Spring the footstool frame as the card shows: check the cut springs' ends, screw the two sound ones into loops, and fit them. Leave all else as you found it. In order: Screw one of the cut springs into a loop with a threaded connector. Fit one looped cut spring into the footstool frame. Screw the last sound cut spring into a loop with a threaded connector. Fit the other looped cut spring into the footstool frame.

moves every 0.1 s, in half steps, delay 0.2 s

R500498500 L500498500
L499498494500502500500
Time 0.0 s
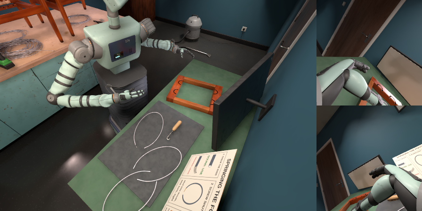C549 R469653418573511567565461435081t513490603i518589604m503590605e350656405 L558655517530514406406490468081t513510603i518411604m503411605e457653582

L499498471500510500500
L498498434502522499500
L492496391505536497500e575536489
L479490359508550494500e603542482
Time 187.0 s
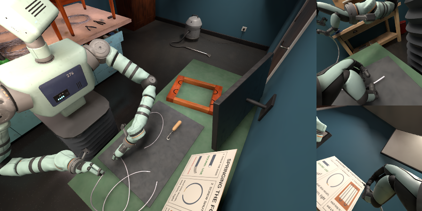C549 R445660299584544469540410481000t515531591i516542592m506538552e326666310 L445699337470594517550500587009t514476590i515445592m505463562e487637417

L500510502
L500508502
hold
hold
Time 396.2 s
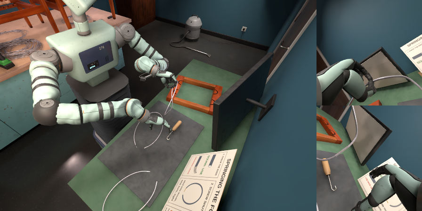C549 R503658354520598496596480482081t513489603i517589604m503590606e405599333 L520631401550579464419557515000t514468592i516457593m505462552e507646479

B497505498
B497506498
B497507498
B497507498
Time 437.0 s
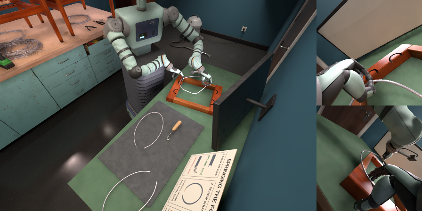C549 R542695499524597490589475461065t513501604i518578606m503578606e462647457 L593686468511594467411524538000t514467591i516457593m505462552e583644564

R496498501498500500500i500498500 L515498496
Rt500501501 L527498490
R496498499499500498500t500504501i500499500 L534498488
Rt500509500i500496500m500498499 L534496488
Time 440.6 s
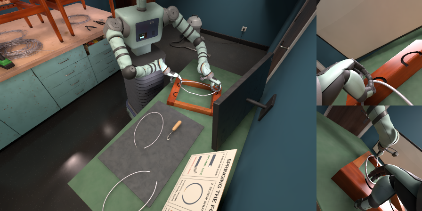C549 R537694486526596491591473469060t513503604i518575605m503576605e455639445 L610692458513594468409524533000t514467591i516457593m505462552e583642554

R496504493500500498500e495500497
Rm500498500
hold
Rm500498500
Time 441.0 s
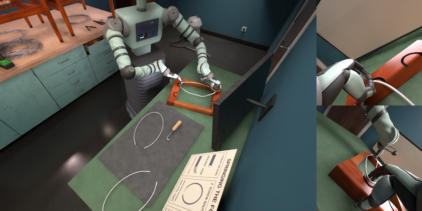C549 R537694483526596491591472469059t513504604i518575605m503576605e453638443 L609692458514594468408524531000t514467591i516457593m505462552e583643553

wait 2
R500498498500500502500m500498500 L500498498
R503498497 L505500497
R503500497501500502500i500497501m500498501 L507500498
R502500499m500498501 L509500498
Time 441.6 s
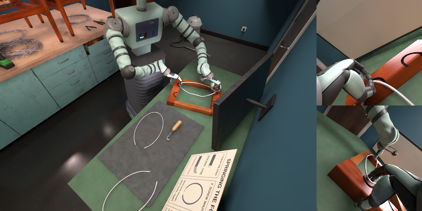C549 R537694483526596491591473469058t513504604i518575605m504575605e454637443 L610692458514594468408524531000t514467591i516457593m505462552e582643553

R502500499501500502500 L511500497
R502502499 L511500497
R500502500501500502500 L511502497
L509504496
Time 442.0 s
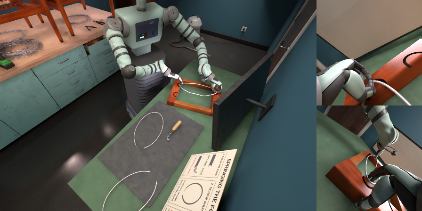C549 R538695482525597492591474469057t513504604i518574606m504573605e455637443 L612693457514594468408524531000t514467591i516457593m505462552e582642552

Rm499500500 L507504498
Ri499497499 L502502500
L500504502
Rm500499500 L502504500
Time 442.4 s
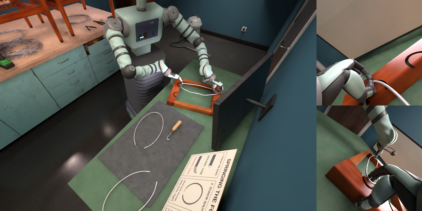C549 R538695482524597492592475469058t513504604i518575606m503574605e455637443 L614694456514594468408524531000t513467591i516457593m505462552e582642551

Ri500496500
L500502502
Ri501496500
hold
Lt505476481
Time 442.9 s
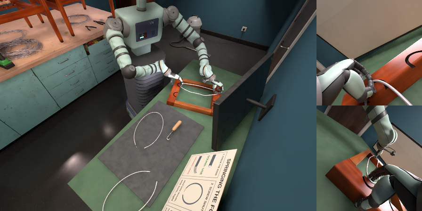C549 R538695482524597492592475469058t513504604i517575605m503575605e455637443 L614695456514594468408524531000t514467591i516457593m505462552e582642551

L502500499t504481486i504517484m500501502e502492492
Ri500496501 L507498498t503490494i502507493m500502506
Rm500498500 L509498496t501503499i499493498m500501506
L511496497t501499500i500497499m500500507
Ri501495500 L511496497t501505500i499491499
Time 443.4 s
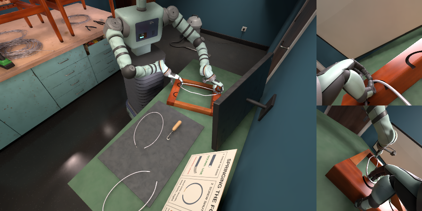C549 R538695482524597492592475469059t513504604i518575605m503575605e455636443 L614695456514594468408524531000t513468591i516457593m505463555e583641550

R498500501i501495500 L509496498t501501500i499496501m500500504
Rm500497500 L509496498t501506499i499492500m500500502
Ri500495500 L511496497t501502499i500498500
L511496497t499506499i499493500
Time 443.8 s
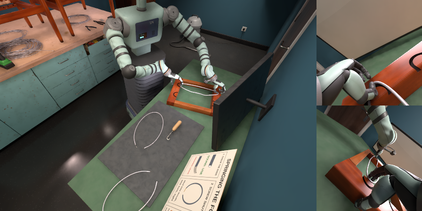C549 R538695482524597492592475469058t513504604i518575605m503575605e455636443 L617695455514594468408524531005t515474591i515450591m505463561e583640549

Ri500494500m500497500 L511496497t499503498i499497500
L511496497t498508498i499492500
L511498497t498503498i500497500
L511496498t497507498i499492500
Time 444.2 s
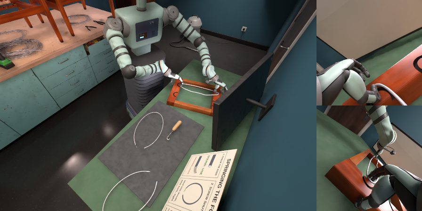C549 R539695482524597492592475469058t513504604i518575605m504575605e455636443 L619694454514594468408524532015t515481591i514444592m505463562e583640548

L508494500t498505498
Ri500494501 L508490500t497509499i499490501
L506490501t497505498i499496499
Rm500497500 L504488501t498508501i499493504
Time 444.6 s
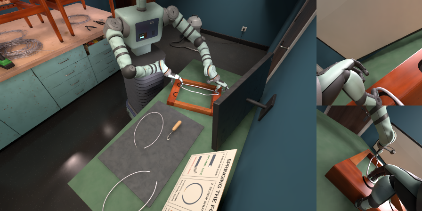C549 R539695482524597492592475469058t513504604i518575605m504575605e455636443 L621694454514594468408524531027t514489590i513436592m505463562e583639547

L504488501t498505501i500497501
L506486501t498508505i500492507
Ri501494500 L504486501t497510510i500490511
L501490502t497508510
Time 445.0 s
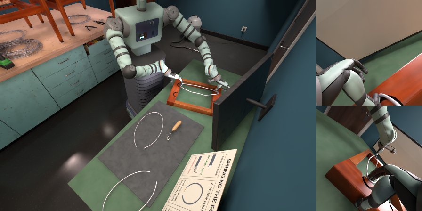C549 R539695482524597492591475469058t513504604i518574606m504574605e455636443 L622692454514594468408524531040t512498592i512429594m505463562e584638547

Lt501503507
Lt502500503
Ri500494500 Lt502500500
Lt503501500
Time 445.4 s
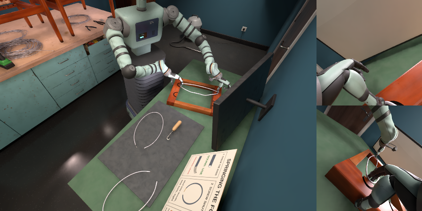C549 R538695482524597492591475469058t513504604i518574606m504574605e455636443 L623689454513594468408524531049t512502604i512418605m505463562e585637547

Rm499497499 L495510497t503501500
Lt503501500
L492510498
Ri500495500
L492508498
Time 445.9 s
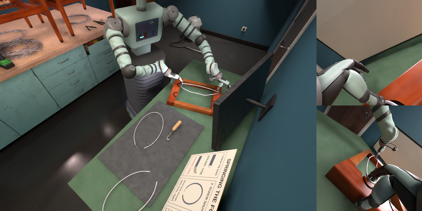C549 R539695482524597492591475469057t513504604i518574605m503574605e455636443 L623689454513594468408523532047t512501604i512419605m505463562e585637547

Rm500498500 L490508498
L490510498
Lt503504500
Lt504505500
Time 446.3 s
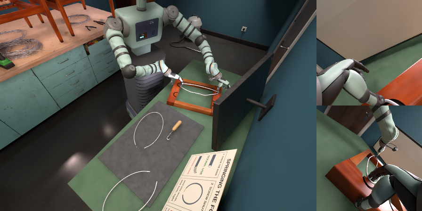C549 R539695482524597492592475469057t513504604i517574605m503574605e455636443 L623689454513594469408523532045t512499604i512419605m505463562e585637548

L493510496
Ri501495500
Lt504506500
Lt504507500
hold
L492508498t504508499
Rm500498501 L492508498t504509499
L495504497
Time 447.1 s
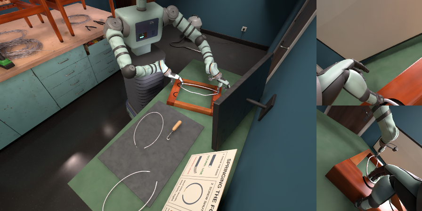C549 R538695482524597492592475469058t513504604i518574605m503574605e455636443 L622689454513594468408523532044t512498605i512419605m505463562e585637548

L492500498t503507499
Ri500496500m500498500 Lt503507499
L492502500
hold
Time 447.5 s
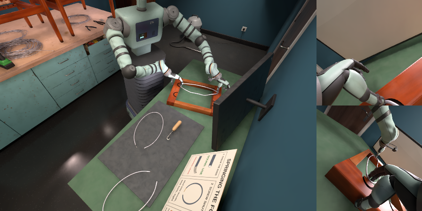C549 R539695482524597492592475469057t513504604i518574605m504574606e455636443 L622689454513594468408524532047t512500605i512419605m505463562e584637548

hold
R498498501501500502500t500498500i500499500m500501499 Lt502508498
R500498500501500504500
R500500500501500504500t500495500i500503501m500505500
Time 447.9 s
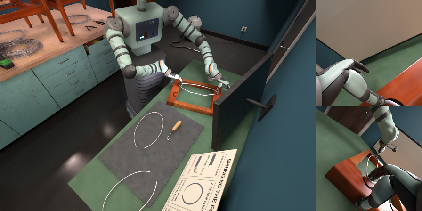C549 R539695482523597492592476468058t513504604i518574605m504574605e455636443 L622690454514594468408524531047t513501605i512419605m505463562e584637548

R500498500501500504500i500504501m500506500 L494502501
Ri500504501m500506500 L494504501
Lt502508499
Lt502507499
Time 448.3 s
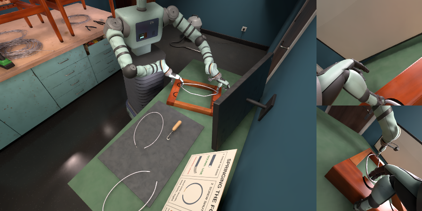C549 R539695482520598493592478468067t513500604i518579606m504579605e456636443 L622690454514594468408524531047t513501604i512419605m505463562e584637548

hold
Ri500499500m500499500
Ri500498499m500498500
hold
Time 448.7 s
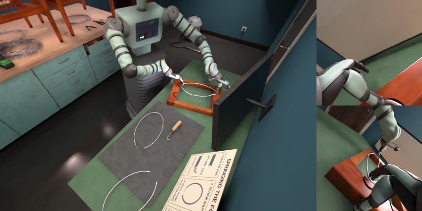C549 R539695482520598493592479468070t513499604i518581606m504582605e456635443 L622690454514594468408524531047t513501604i512419605m505463562e584637548

hold
Ri500498500
hold
Lt502507499
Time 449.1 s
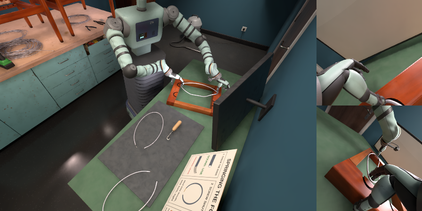C549 R539695482520598493592479468069t513499604i518580605m504580605e456635443 L622690454514594468408524531047t513501604i512419605m505463562e584637548

R498500500t500498500i500500501m500502500
R500500498501500502500t500499500i500499501m500499500
R502500499t500496500i501503501m500504500 L494504499
R504502499501500502500t500498500i500501500m500501500 L496504499
R504502499501500504500t500495499i500505499m500506500
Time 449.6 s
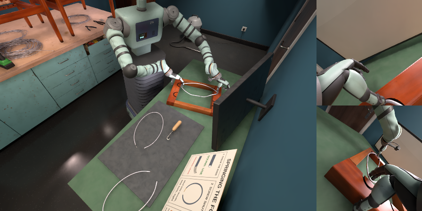C549 R540695482519598493593480468071t513497604i518581605m504581605e457635443 L622690454514594468408524531047t513501605i512419605m505463562e584637548

R505502497501500504500t500496500i500504499 L496504499
hold
hold
L494502499
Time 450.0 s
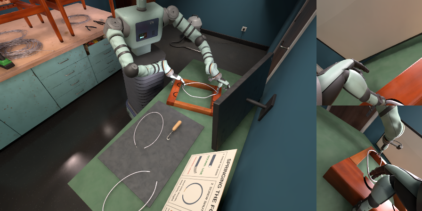C549 R541697482516598494593483468081t513492604i518587604m504586605e459635444 L623690454513594468408524531049t514502604i512419605m505463562e584637548

hold
Ri500499500
Ri500498500
Ri500497500
Ri500496501
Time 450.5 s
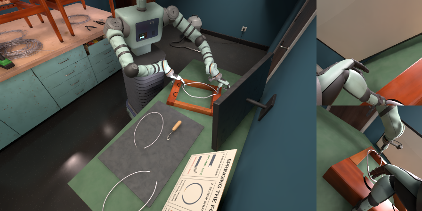C549 R541697482516598494593483468081t513492604i518588604m504587605e459634444 L623690454513594468408524531049t514503604i512419605m505463562e584637547

Ri499496501
Ri499495502 Lt501505499
Ri499495501
Ri500494501
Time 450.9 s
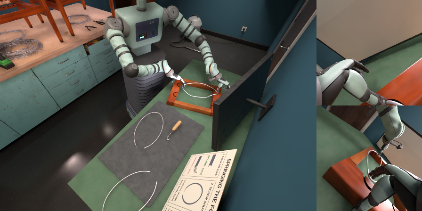C549 R541697482516598494593483468081t513492604i518584605m504587605e459634444 L623690454513594468408524531049t514503604i512419605m505463562e584637547

Ri500495501
hold
Ri500497501
Lt501504499
hold
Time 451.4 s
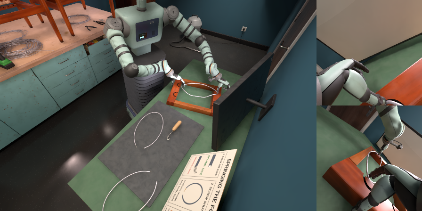C549 R541697482516598494593483468079t513492604i517579606m504587605e459634444 L623690454513594468408524531049t514503604i512419605m505463562e584637547

hold
Ri501499500
Ri501500500
hold
R500500500 Lt501503500
R500504500i499500500
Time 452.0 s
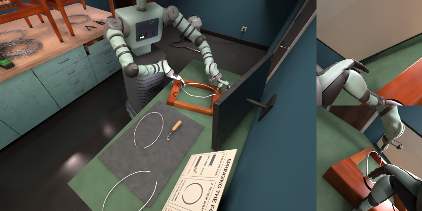C549 R541697482516598494593483468079t513492604i518579607m504587605e459634444 L623690454513594468408524531049t514502604i512419605m505463562e584637547

R500506500
R500504498i500501500 L496500499
L496498499t502503499
L496498499
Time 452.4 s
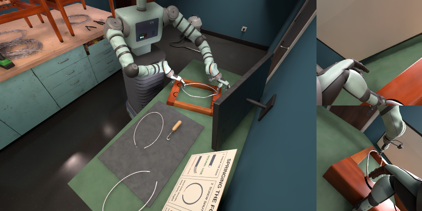C549 R541698481516598494593483468079t513492604i517580607m504587605e459635444 L623690454513594468408524531048t514502604i512419605m505463562e584637547

L496498499
hold
Ri500500499 L496498499t501501500
hold
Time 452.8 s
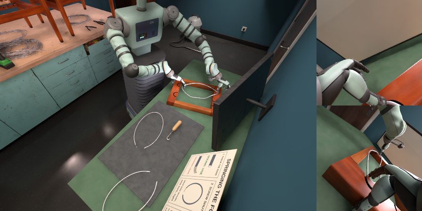C549 R541698481516598494593483468080t513491604i518581606m504587605e459635444 L623690454513594468408524531050t514503604i512419605m505463562e584637547

hold
Ri499500500 Lt501500500
Ri499499501
R498498501501500502500i499498501 Lt501499501
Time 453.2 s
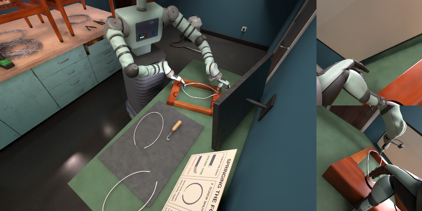C549 R541698481516598494593483468080t513491604i518581605m504587605e459635444 L623689454514594468408524531050t514503604i512419605m505463562e584637547

R498502501504500509500i500497501e515482497
R498504500506498516500i500497501 Lt502499501
R500504500505500520500
R502504500506500518500i500499500m500501500
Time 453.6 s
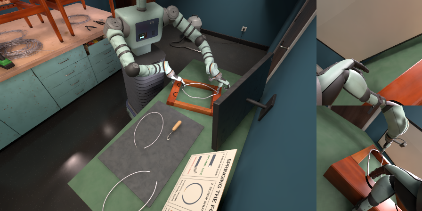C549 R541699482511599496594488468080t513492604i517581606m504587605e460634444 L623689454514594468408524531049t514503605i512419605m505463562e584637547

R502502499503500511500t500498499i501501499m500503500
R500498498503500505500t500498499i501502499
R500498498501500502500i501502499
hold
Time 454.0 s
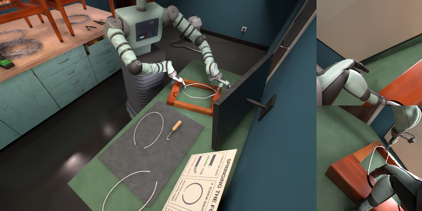C549 R541700482500600500595499468081t513489603i517581606m504588605e465630445 L623689454514594468408524531049t515502605i512419605m505463562e584637547

hold
Ri500499500
Rt500501500i499498500 Lt501500499
Ri499497501 Lt501501499
Rt500501500i499497501
Rt500502500i500496501
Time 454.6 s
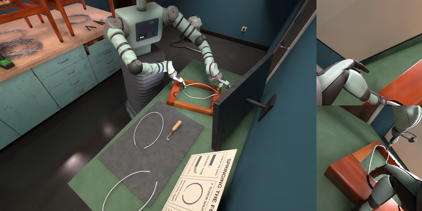C549 R542700481500600500595500468081t513489602i518582605m504589605e465629445 L623689454513594468408524531049t515503604i512419605m505463562e584637547

Rt500502501 Lt501500500
Rt500503501i500497501
Rt500504501
hold
Rt500504501 Lt501499501
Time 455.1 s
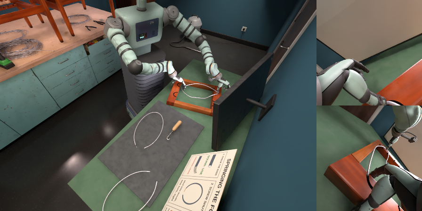C549 R542700481500600500595500468081t513490603i517579606m504589605e465629445 L623690454514594468408524531049t514503604i512419605m505463562e584637547

hold
Rt500502500i500499500
Rt501501500i501500500
hold
Ri501501499 Lt502501500
hold
Ri500501499
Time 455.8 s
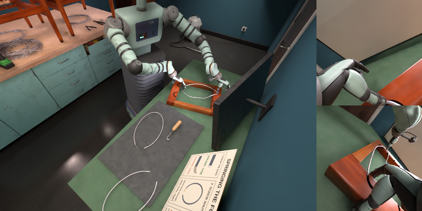C549 R542700481500600500595500468079t513493603i518579607m504589605e465630445 L623689454513594468408524532048t514502605i512419605m505463562e584637547

Rt500501500
Ri499500500
Ri499498501 Lt501502499
hold
Ri500497501
Ri500497501
hold
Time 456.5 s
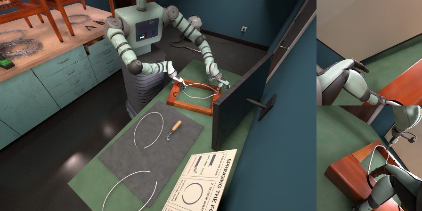C549 R542700481500600500595500468079t513494603i517580606m504589605e465630445 L623690454513594468408524532049t514502604i512419605m505463562e584637547

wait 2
Ri500499500
hold
Ri500500499 Lt501501500
Ri500501499
hold
Lt501500501
hold
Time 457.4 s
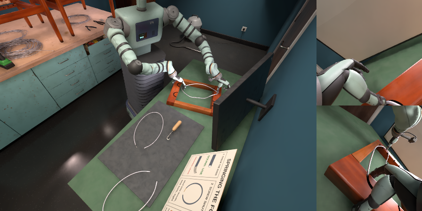C549 R542700481500600500595500468078t513494603i517579606m504589605e465630445 L623690454513594468408524532049t514502604i512419605m505463562e584637547

Ri500498501
hold
Ri501497501
Lt501502499
hold
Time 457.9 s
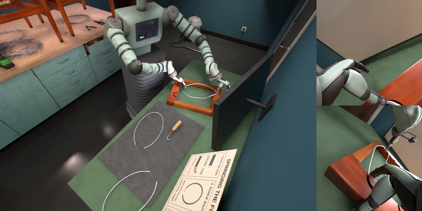C549 R542700481500600500595500468079t513494603i517580606m504589605e465630445 L623689454513594468408524532048t514502605i512419605m505463562e584637547

Rt499500499
hold
Ri499498500
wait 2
Rt500498501i500499500
Rt500496501
hold
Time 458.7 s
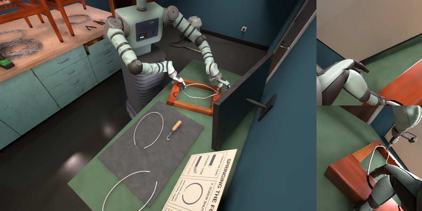C549 R542700481500600500595500468081t512491603i517578606m504589605e465629445 L623690454513594468408524532049t514502604i512419605m505463562e584637547

hold
Rt501501500
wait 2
Rt501502500
Rt500502501
Rt500503501
Rt500503501i500498501
Rt501504501
Rt501504501
hold
Ri500499500
